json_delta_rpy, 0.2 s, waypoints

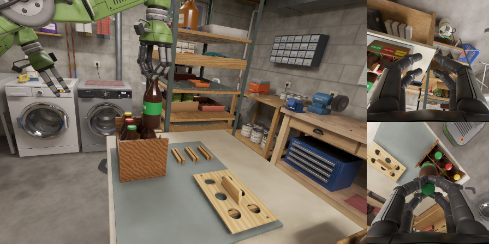R 645 -85 355, 1 0 -100, -71 71 -1, 0, tips 19 -5 146, 18 6 146, -18 6 147, -18 -5 147. L 341 189 240, 44 0 -90, -21 97 -10, 23, tips 19 20 146, 18 -20 147, -18 -20 146, -18 20 146. Base. Camera 505 -670 431, 38 86 -34, 93 -36 11

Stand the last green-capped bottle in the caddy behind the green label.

{"right": {"position": {"x": 4.0, "y": -0.8, "z": -29.8}, "rotation": {"roll": 0.2, "pitch": -0.4, "yaw": 0.0}, "thumb": {"thumb_x": -0.7, "thumb_y": 15.7, "thumb_z": -8.5}, "index": {"index_x": 0.0, "index_y": -22.1, "index_z": -12.6}, "middle": {"middle_x": 0.0, "middle_y": -24.3, "middle_z": -14.7}, "ring": {"ring_x": 0.0, "ring_y": 23.9, "ring_z": -14.5}}, "left": {"position": {"x": -0.2, "y": -0.4, "z": 0.0}, "thumb": {"thumb_x": 0.0, "thumb_y": 0.5, "thumb_z": 0.0}, "index": {"index_x": 0.0, "index_y": 0.2, "index_z": 0.0}, "middle": {"middle_x": 0.0, "middle_y": -0.1, "middle_z": 0.0}, "ring": {"ring_x": 0.0, "ring_y": 0.1, "ring_z": -0.1}}, "base": {"forward": 0.1, "left": 0.0, "turn_left": 0.0}}
